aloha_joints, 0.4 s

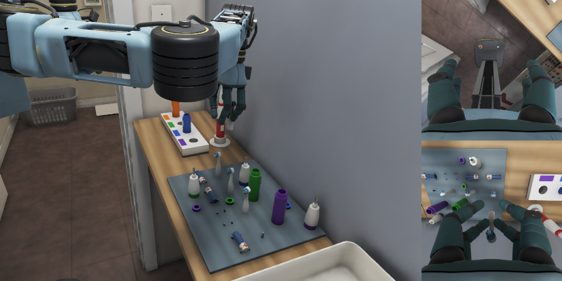R joints 81 78 -78 100 92 -99 -34, 422 -410 186, -12 2 -99, 55 84 -5, 23, tips 19 -20 131, 19 20 132, -19 10 129, -19 -11 129. L joints 101 11 -79 115 -74 97 16, 283 -35 278, 0 0 -100, 0 -100 0, 112, tips 19 66 131, 19 -66 131, -19 -66 131, -19 66 131. Torso joints 767. Base. Camera -175 -763 494, 73 48 -48, 56 -83 2
[1.762, 0.198, -1.374, 2.016, -1.299, 1.699, 0.283, 1.00, 0.019, 0.066, 0.131, 0.019, -0.066, 0.131, -0.019, -0.066, 0.131, -0.019, 0.066, 0.131, 1.411, 1.364, -1.356, 1.749, 1.612, -1.735, -0.602, 0.21, 0.019, -0.020, 0.131, 0.019, 0.020, 0.132, -0.019, 0.010, 0.129, -0.019, -0.011, 0.129, 0.767, 0.000, 0.000, 0.000]

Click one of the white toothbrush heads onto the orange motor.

[1.763, 0.198, -1.372, 2.015, -1.297, 1.700, 0.283, 1.00, 0.019, 0.066, 0.131, 0.019, -0.066, 0.131, -0.019, -0.066, 0.131, -0.019, 0.066, 0.131, 1.504, 1.008, -1.388, 1.585, 1.615, -1.776, -0.396, 0.21, 0.019, -0.020, 0.131, 0.019, 0.020, 0.131, -0.019, -0.008, 0.119, -0.019, 0.007, 0.119, 0.766, 0.000, 0.000, 0.000]
